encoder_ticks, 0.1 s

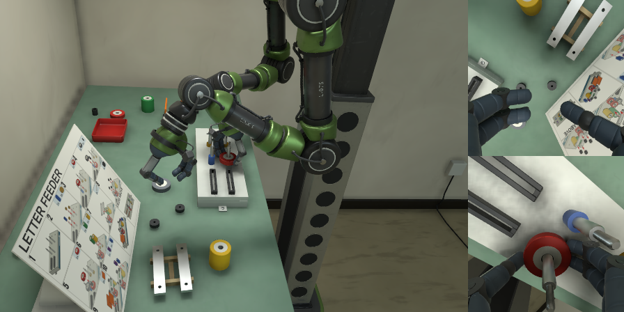R joints -47 -26 126 39 -95 102, 182 -15 69, 0 -2 -100, 65 -76 2, 50, tips 0 -33 145, 12 33 146, -12 34 146. L joints 0 -20 141 -21 -86 -152, 361 258 177, 0 0 -100, 84 54 0, 32, tips 0 25 130, 12 -24 131, -12 -24 131. Torso joints 681. Base. Camera 324 1027 773, -13 -82 -55, -99 9 9
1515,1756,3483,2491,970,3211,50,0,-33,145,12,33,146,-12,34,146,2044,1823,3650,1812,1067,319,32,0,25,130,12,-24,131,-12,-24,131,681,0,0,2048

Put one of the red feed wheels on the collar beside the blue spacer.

1516,1755,3478,2491,975,3205,36,0,-32,145,12,32,146,-12,34,147,2044,1823,3650,1812,1066,319,32,0,25,130,12,-25,131,-12,-24,131,681,0,0,2048
